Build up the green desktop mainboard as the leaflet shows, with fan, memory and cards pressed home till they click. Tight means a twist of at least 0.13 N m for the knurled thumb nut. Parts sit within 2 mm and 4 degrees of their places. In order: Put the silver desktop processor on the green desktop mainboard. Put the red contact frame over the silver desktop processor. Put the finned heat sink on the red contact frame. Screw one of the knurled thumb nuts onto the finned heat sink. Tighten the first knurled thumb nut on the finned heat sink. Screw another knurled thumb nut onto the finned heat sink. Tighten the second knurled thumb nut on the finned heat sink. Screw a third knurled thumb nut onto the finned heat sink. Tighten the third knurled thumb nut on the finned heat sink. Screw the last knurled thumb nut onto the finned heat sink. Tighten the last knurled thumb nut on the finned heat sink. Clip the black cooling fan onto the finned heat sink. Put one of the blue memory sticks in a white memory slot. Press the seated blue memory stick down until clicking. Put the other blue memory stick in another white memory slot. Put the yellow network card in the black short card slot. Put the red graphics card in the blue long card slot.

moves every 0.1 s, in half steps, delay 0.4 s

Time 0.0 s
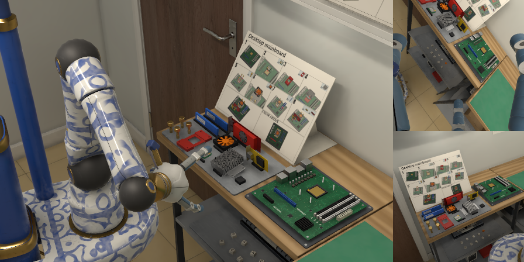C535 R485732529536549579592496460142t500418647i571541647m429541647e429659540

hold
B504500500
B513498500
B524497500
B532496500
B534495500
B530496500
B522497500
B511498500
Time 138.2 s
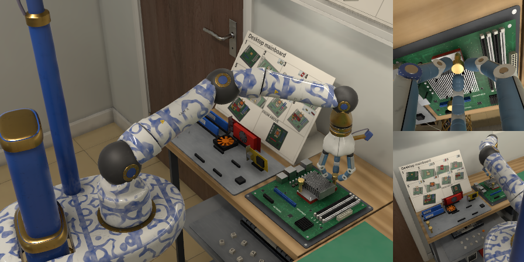C535 R590785592500600499486499401021t500481646i515510646m483509646e509713598

R500500500500390500500i501500500
R500498500500390500500e500490491
R500498500499390502500
R502500501499390502500
R501500498500390500500
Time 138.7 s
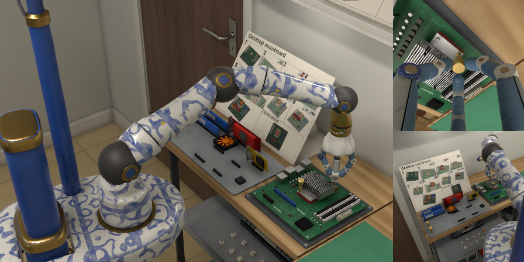C535 R589785591500600499579499438022t500481646i516510646m483509646e509710595

R500500500500390500500i501500501m499501501
R500500500499390502500e501494487
R502498501499390502500
R499500502500390500500t500499500
R500500500500390500500
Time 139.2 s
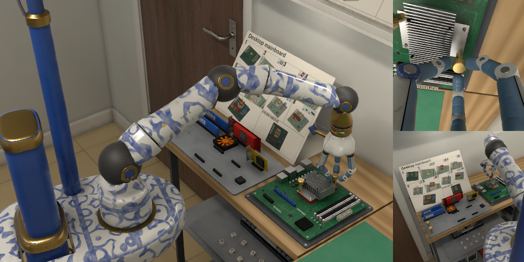C535 R590785591501600499593500537023t500480646i517510646m483509646e510706591

R499500502499390502500e501496487
R499498502499390502500
R499498502500390500500
R500498500500392500500
R498500499500390500500
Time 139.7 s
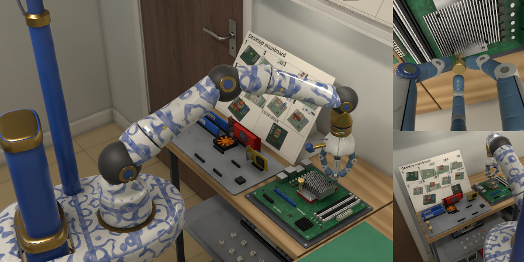C535 R590785592501600499515501599025t500480646i518510647m483510647e510704587

R499500502500390500500e501494487
R500500500500398500500
R500500500499438502500
R498500499500478500500
hold
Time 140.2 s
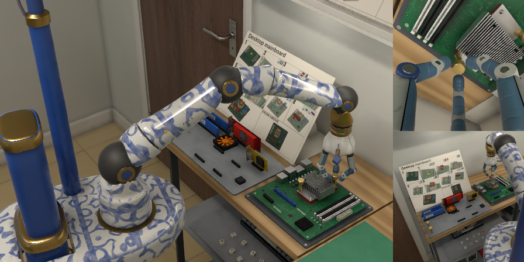C535 R590785592501600499422501563025t500479646i518510647m483510647e511702582

hold
R500500500502512501500t500502500i497499500m503498500
R503500499502530501500t500504500i495498500m505497500
R501500498500562500500i495497500
R501500498500592500500t500504501i495497500m505497500
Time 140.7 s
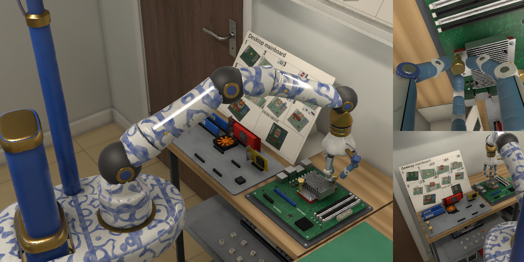C535 R590785592501600499402501519025t500479646i518510647m483510647e511701580

R501498498500606500500t500504500i500500499m500500499
R503500499500608500500t500501499i496499498m504497498e496510523
R503500499500610500500t500504497i491496495m508493495
R500498500500608500500t500507496i485493493m513490493
R501498498500608500500t500508496i484492492m513491492
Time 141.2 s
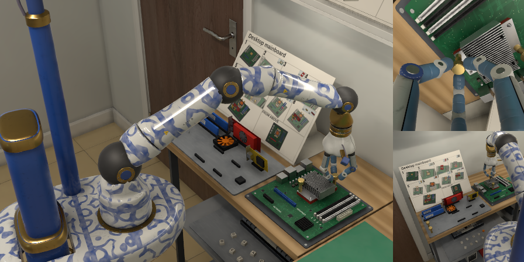C535 R590785592501600500419500559017t500483647i514508647m486509648e511702582

R501498498500608500500i484493492m513492493
R501498498501610498500i485494493
R499498497501610498500e495506520
R499498497500608500500m512493493
R501498498500608500500
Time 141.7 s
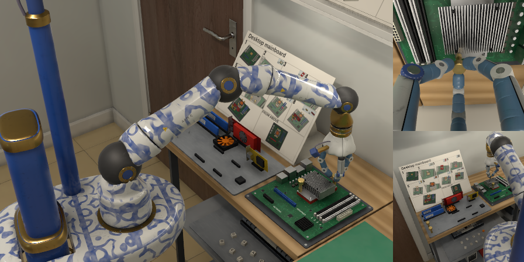C535 R590785592500600500508500600015t500485646i515507647m487508647e511704587

R502498496500608500500
R500498496500610500500e497512516
R499498497500610500500
R499496497501608498500i484495492
R499496497501608498500
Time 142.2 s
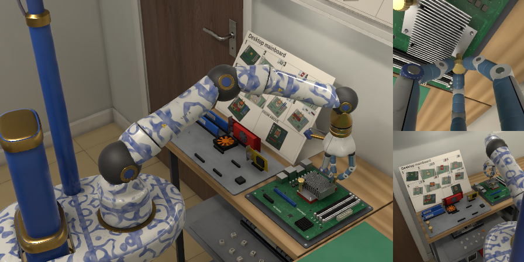C535 R590785592501600500590500544015t500485646i515507647m487508647e510706591

R501498498500608500500e496514514
R501496498502608501500
R501496498500608500500
R501496498500608500500m513495494
R501496498500610500500e499516513
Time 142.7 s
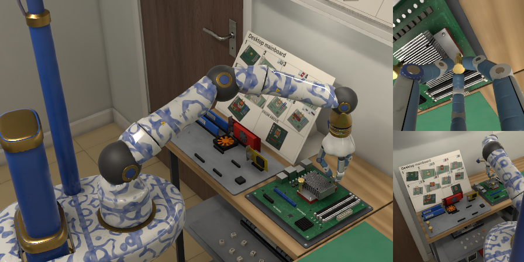C535 R590785592501600500584499445015t500484646i515506647m487507646e509709595

R501496498501610498500
R501496498501608498500
R501496498500608500500
R501496498500610500500m515495493
R501496498500608500500e500514509
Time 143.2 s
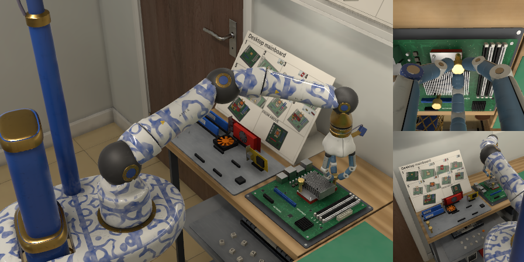C535 R590785592500600500497500400015t500484646i513507647m486507647e509713598

R501496498500600500500
R503496499500562500500
R501496498501524498500
hold
hold
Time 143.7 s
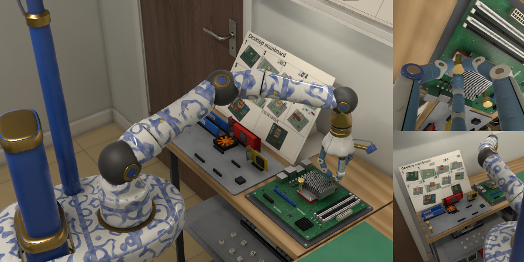C535 R590786592500600500413500451015t500484646i513507647m486507647e509716601

R501494498497494501500t500506497i490495494m511496494
R501494498497484501500t500502499i496498498m504498498
R501494498497448501500t500499500i501500500m499500500
R499496497499410502500t500498500i501500500m499501500e498494495
R498498499500392500500t500498500i502500500
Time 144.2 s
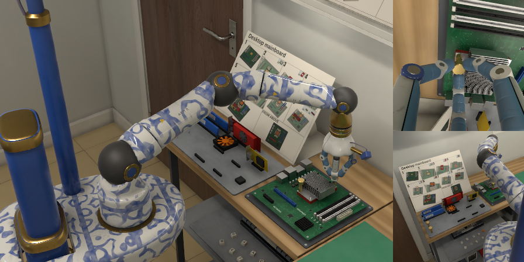C535 R590786592501600500402501478015t500485646i513508647m486508647e508717601

R500500500500390500500t500497500i503501500m499502500
R498500499499390502500
R498500499499390502500t500499500m499501500e501490492
R500500500499390502500i502501500m498501499
R500500500499390502500
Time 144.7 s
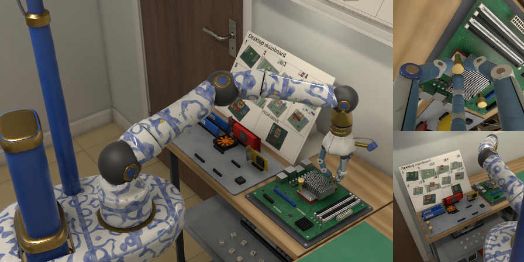C535 R590785592500600499431500428019t500483646i514509647m484509648e509715600

R499500497502390501500
R499498497502390501500e500490491
R500498500499390502500t500500501
R502500501499390502500
R501500498500390500500t500499500m501500500
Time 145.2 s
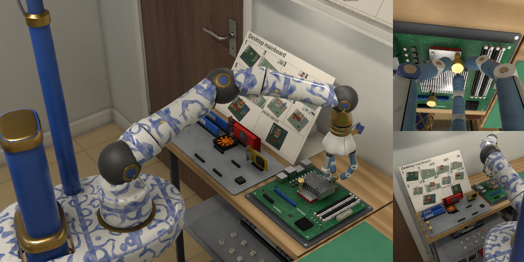C535 R590785592500600499528499404024t500481646i517510647m482511647e509712597

R500498500500390500500t500499500
R499500502499390502500m501499500
R501500498499390502500e503494488
R500500500499390502500
R500500500499392502500
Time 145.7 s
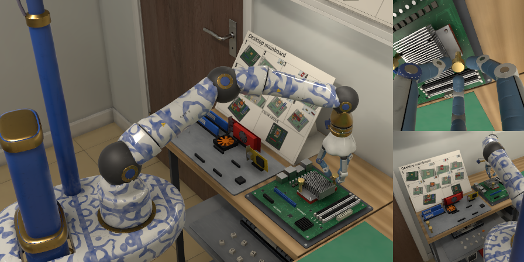C535 R590785591501600499597499476025t500481647i518510647m481511647e509709594

R502500501502390501500
R502498501502390501500e501492487
R499498502500390500500
R499500502499390502500
R500500500499390502500
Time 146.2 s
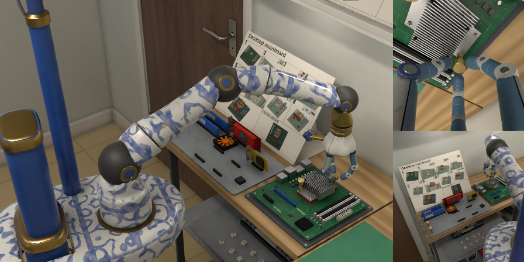C535 R590785591500600499570501571025t500480647i518510647m482510647e510706590

R499500502500390500500
R497498501500392500500
R497498501500390500500e501492487
R500500500500390500500
R499500502500398500500
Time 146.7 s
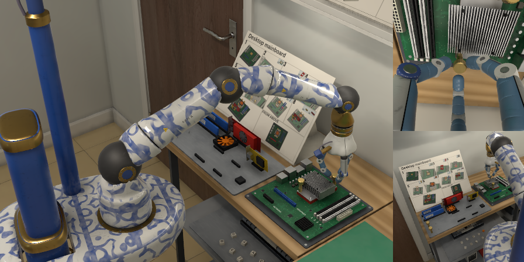C535 R590785592500600499473501596025t500480647i518510647m482510647e511704585

R500498500500436500500
hold
hold
hold
R498502499502512501500t500505500i495497500m505497500
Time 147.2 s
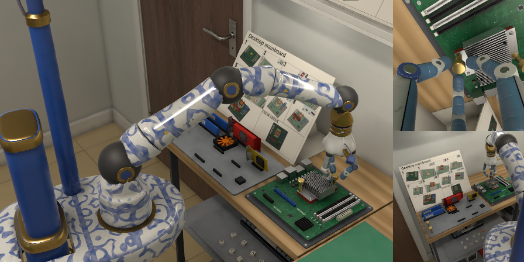C535 R590785592500600499404501528025t500480647i518510647m482510647e512702581

R499504497502528501500
R501502498502562501500t500505500i495497500m505497500
R501500498500592500500t500501500i494497500m501500500e495506520
R501500498500606500500t500504498i494497497m505496497
R500500500500610500500t500507496i490495494m510492494
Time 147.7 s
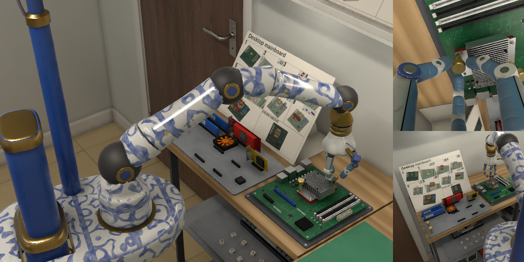C535 R590785592500600500402500522023t500481647i517510647m483510647e512702580

R501502498500610500500t500510495i486493491m514490491
R501500498500608500500m513490492
R501498498500608500500i485494492
R501498498500608500500i485495492m512490493e497512521
R502498496500608500500
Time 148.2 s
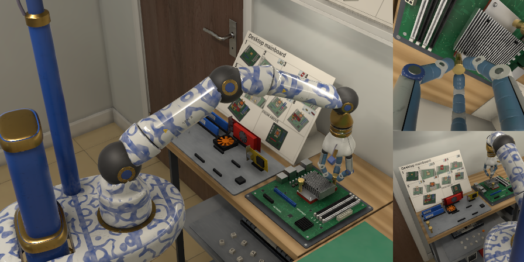C535 R590785592500600500450500586016t500485646i514507647m486509647e511703584

R502498496500608500500
R502498496500608500500
R502498496500610500500
R502498496500610500500i484496492m510490493e498512519
R500498496500608500500
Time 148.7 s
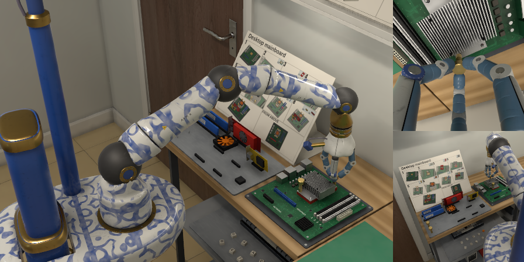C535 R590786592500600500548500588015t500485646i515507647m487509646e510705589

R500498496500608500500
R500498496500608500500
R500498496500608500500
R500498496500610500500i483497493e498514514
R500496496500610500500
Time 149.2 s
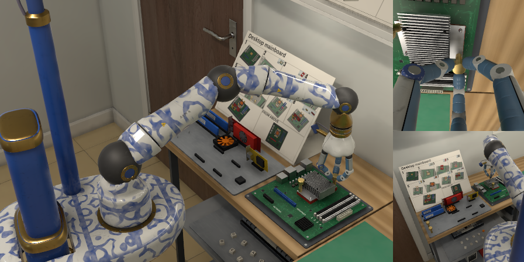C535 R590786592500600500600500504015t500485646i514507647m487508646e509708593

R500496496500608500500
R500498496500608500500
R499498497500610500500
R499496497500610500500i487496493e498516514
R499496497500608500500
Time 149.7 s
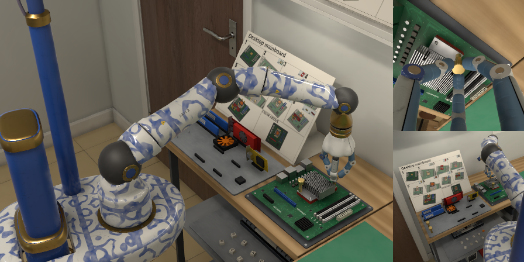C535 R590786592500600500555500417015t500484646i514507647m487508646e509711597

R501496498500608500500
R501496498500608500500
R501496498500608500500i490494494
R501496498500602500500e501514507
R501496498500564500500
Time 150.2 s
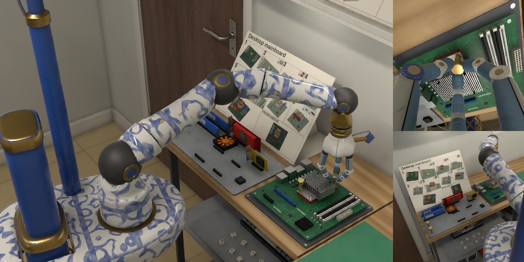C535 R590786592501600501457501410015t500484647i511509647m486507647e509714599

R502496501500522500500i490492494m513491493
hold
hold
R500500500500500500500
hold
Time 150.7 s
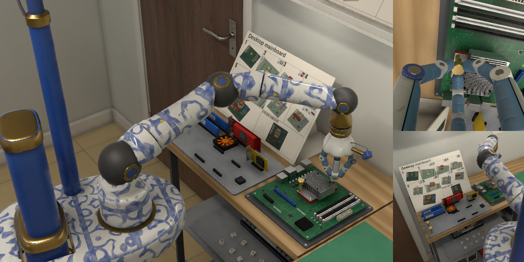C535 R590786592501600500403501476015t500485646i511509646m485507647e509717601

Ri490491493m513491492
hold
R500500500500500500500
hold
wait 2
Ri491491494m512492494
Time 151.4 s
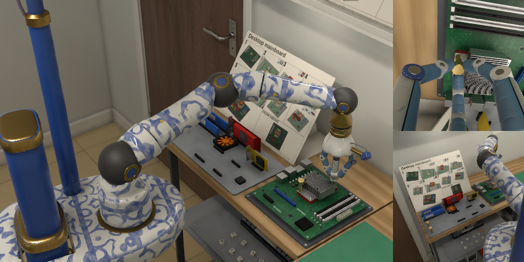C535 R590786592500600500402500479015t500485646i512509646m486508647e509718601

Rt500504498i496496497m506496497
Rt500499500i500501500m500499500
Ri501500500m499500500
Rt500499500i501500500m499501500
Rt500498500i502501500m498501500
Rt500497500i502501500
Ri502501500m498501500
Ri502501500
Ri502500500
Ri502499500m500500499
hold
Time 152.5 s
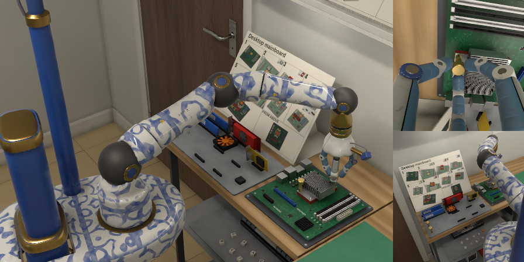C535 R590786592501600500402501479021t500482647i514511647m483509647e509718601

hold
R500498500
R500494500500494500500
R502492501500482500500
R500494500499446502500
R500498500499410502500
R500500500500394500500
R498500499500392500500e497490497
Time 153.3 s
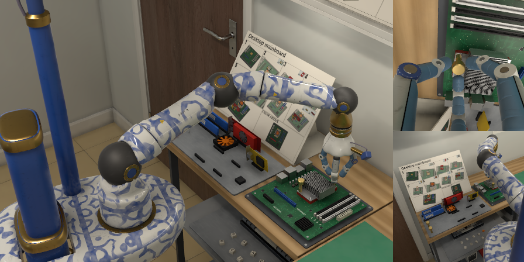C535 R590785592500600500403500477024t500480647i517510647m482510646e509717601

R498498499500390500500
R498500499500388500500
R499500497500390500500
R501498498500392500500e501492494
R501500498500390500500
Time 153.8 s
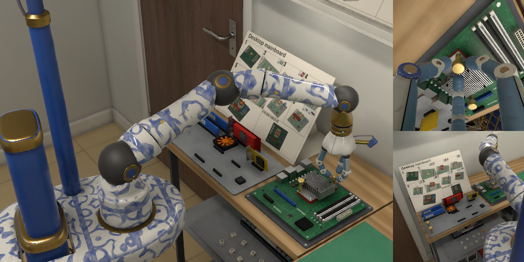C535 R590785592500600500447500415024t500480647i517510647m482510646e509715599

R500500500500390500500
R501498498500390500500
R501500498500390500500
R501500498500390500500e502494490
R500498500499390502500
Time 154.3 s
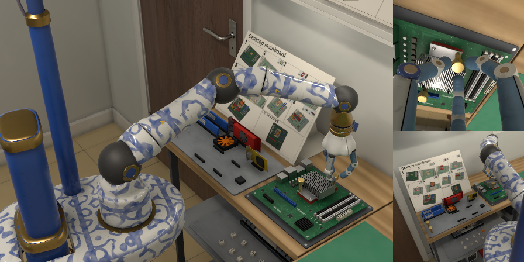C535 R590785592500600500547500412024t500480647i517510647m482510646e509711597

R499500502499390502500
R500500500500392500500
R500498500500390500500
R500498500500390500500
R500500500500390500500e503494488
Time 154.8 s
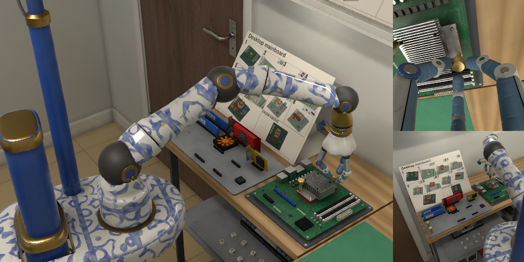C535 R590785592500600500600500497024t500480647i517510647m482510646e509709593

R502500501500390500500
R501500503500390500500
R499500502500390500500
R498500499500390500500
R499498502500390500500e503494488
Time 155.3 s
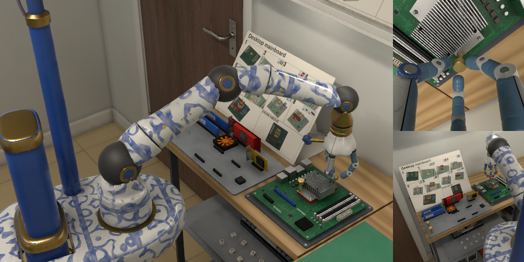C535 R590785591500600500554500584024t500480647i517510647m482510646e510705589

R499498502500392500500
R499500502500392500500
R500500500500390500500
R500500500500396500500
R498498499500436500500
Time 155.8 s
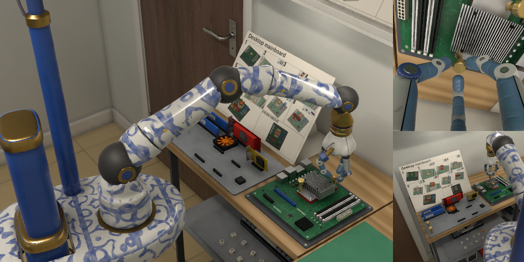C535 R590785592500600500454500589024t500480647i517510647m482510646e511703584

R498498499
hold
hold
R501502498500512500500t500503500i498498500m502499500
R501504498501528498500t500505500i496497500m504498500
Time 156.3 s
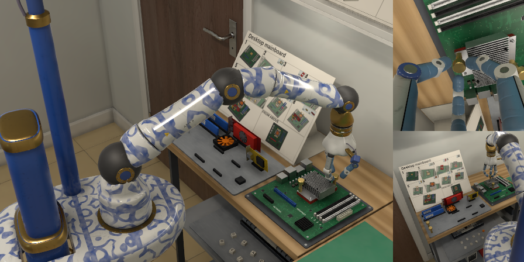C535 R590785592500600500402500520024t500480647i517510647m482510646e512702580

R503504499501562498500t500505500i496497500e497504516
R501502498500592500500t500505500i498499500m504498500
R500500500500606500500t500505500i500500499m499500500
R501500498500608500500t500502499i495498498m502498499
R500500500500608500500t500505497i489495495m507495496
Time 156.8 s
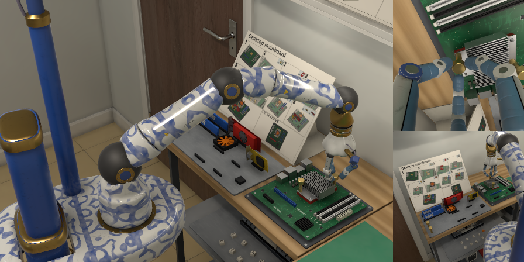C535 R590785592501600500404501528020t500483647i516509647m484509646e512702580

R500500500500610500500t500508495i484493493m512493494
R500500500500610500500t500509495i484493492e496510523
R501498498502608501500i484494492
R500498500501608498500i485495493m510496495
R501498498501608498500
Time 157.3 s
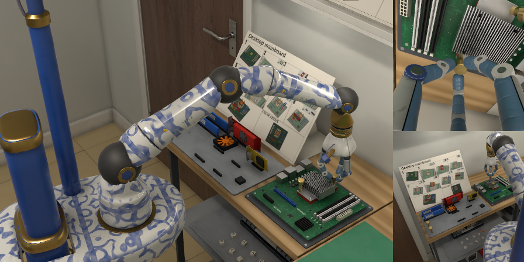C535 R590785591501600500468501595016t500486647i516507647m486508646e511704585

R503498499500610500500i484495493
R503498499500610500500e499516517
R503498499501608498500
R503498499501608498500
R503498497501608498500
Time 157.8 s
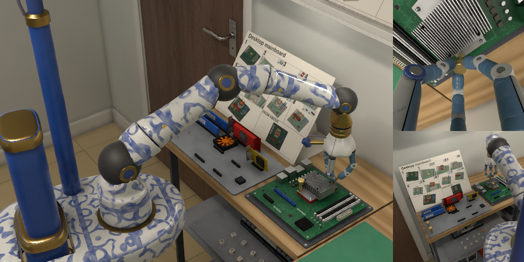C535 R590786591501600500564500577014t500486646i516507647m487507646e510705590

R503498497500610500500e498514514
R503498497500610500500
R503498497501608498500
R502496496501608498500
R502496496500608500500i484496492m511498495e499516513
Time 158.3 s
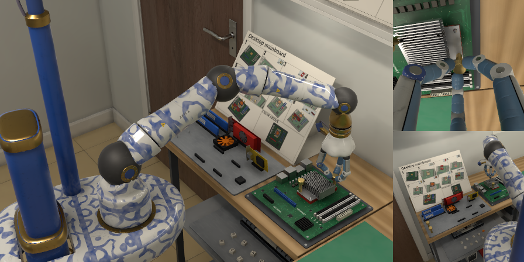C535 R589786592501600500599499484015t500485646i515506647m487506646e509708594

R503496497500610500500
R503496497501610498500
R502496495501608498500
R502496495500608500500
R502496496500610500500e500516509
